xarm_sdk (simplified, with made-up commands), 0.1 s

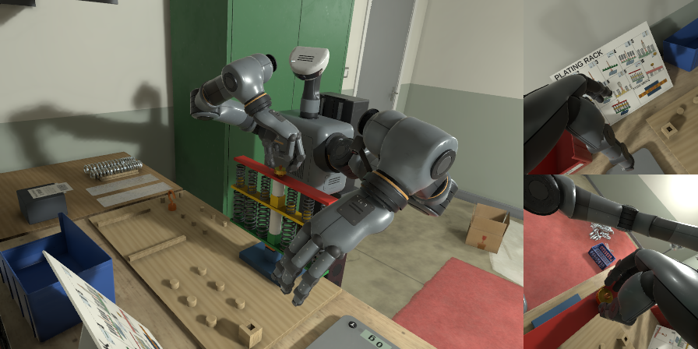R 376 239 1204, 0 0 -100, -54 84 0, 29, tips 17 24 123, 26 70 124, 6 70 124, -13 40 66. L 561 532 1173, 0 -26 -97, -100 1 0, 96, tips 17 13 122, 29 -106 123, 6 -107 125, -18 -107 121. Camera 898 809 1486, -59 -72 -38, -79 61 6
right.set_servo_cartesian([376.4, 239.1, 1204.4, 179.9, 0.1, -147.3])
right.set_gripper_position(261)
right.move_thumb(16.6, 24.0, 123.0)
right.move_index(25.6, 69.9, 124.4)
right.move_middle(5.6, 70.0, 124.1)
right.move_ring(-13.1, 40.0, 66.4)
left.set_servo_cartesian([560.9, 532.1, 1173.3, -180.0, -14.9, -90.6])
left.set_gripper_position(850)
left.move_thumb(16.9, 12.7, 121.9)
left.move_index(29.1, -106.0, 123.5)
left.move_middle(5.6, -106.9, 124.6)
left.move_ring(-18.0, -107.0, 121.0)

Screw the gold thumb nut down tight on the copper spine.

right.set_servo_cartesian([373.8, 240.0, 1203.2, 179.8, -0.4, -126.8])
right.set_gripper_position(257)
right.move_thumb(16.6, 23.8, 123.0)
right.move_index(25.4, 70.0, 124.2)
right.move_ring(-13.3, 40.1, 65.7)
left.set_servo_cartesian([560.1, 532.6, 1173.3, -180.0, -14.9, -90.6])
